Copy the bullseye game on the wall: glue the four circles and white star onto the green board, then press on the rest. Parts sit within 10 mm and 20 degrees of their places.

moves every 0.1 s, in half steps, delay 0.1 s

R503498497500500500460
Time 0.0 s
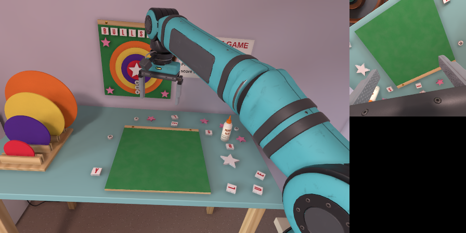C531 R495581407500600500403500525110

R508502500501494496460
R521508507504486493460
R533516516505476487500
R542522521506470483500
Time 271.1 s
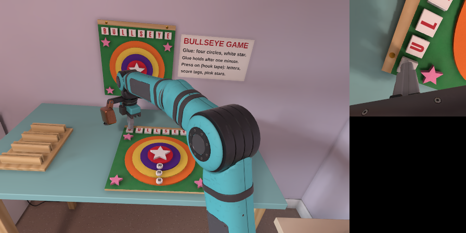C531 R460643453501600500561500421000

R500510498
R500500498
R500490498
R500498498
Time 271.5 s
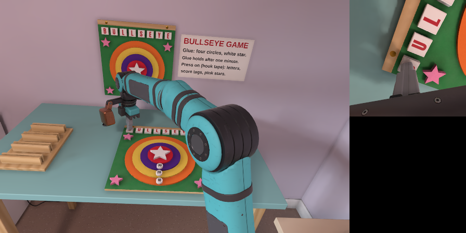C531 R460644453500600500561500421000

R501510496
R503514497
R503510497
R503498497
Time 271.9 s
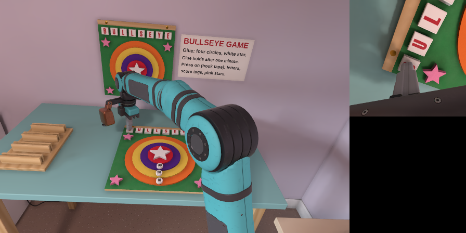C531 R459644453500600500561500421000

R503482495
R503464480
R504450460
R503464435
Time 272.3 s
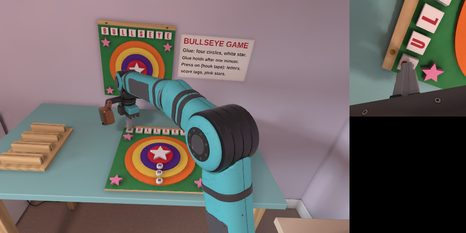C531 R460641452500600500561500421000

R504492423
R503522435
R502538457
R502540482
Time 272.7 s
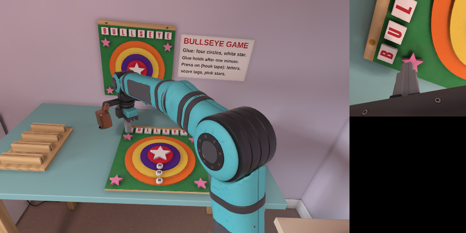C531 R460641441500600500561500421000

R502532492
R500518498
R500510498
R500500498
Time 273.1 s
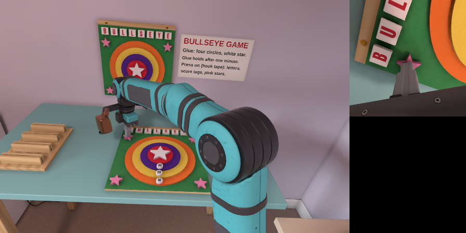C531 R460644440500600500561500421000

R500490498
R500500498
R500510498
R503514497
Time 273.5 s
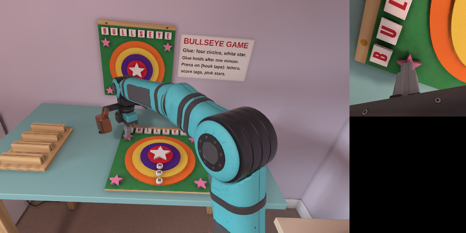C531 R460644440500600500561500421000

hold
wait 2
R503496497
R501476494500500500540
R496438481500500500540
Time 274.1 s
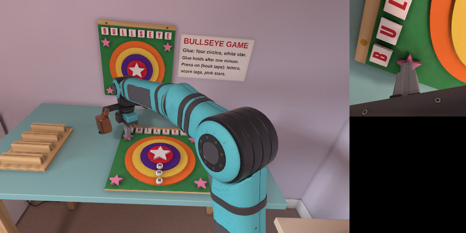C531 R460644440500600500561500421000

R492398463500500500540
R488376446500500500540
R486380437500500500534
R487404445
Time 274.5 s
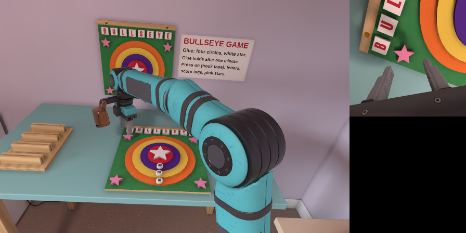C531 R459632435500600500561500421066

R491434459
R495464476
R499484487
hold
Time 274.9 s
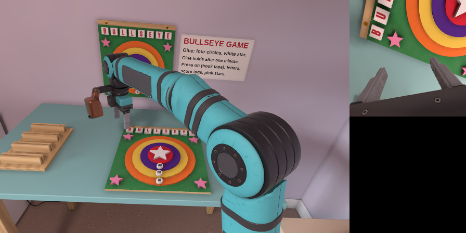C531 R457619428500600500561500421080

hold
hold
hold
hold
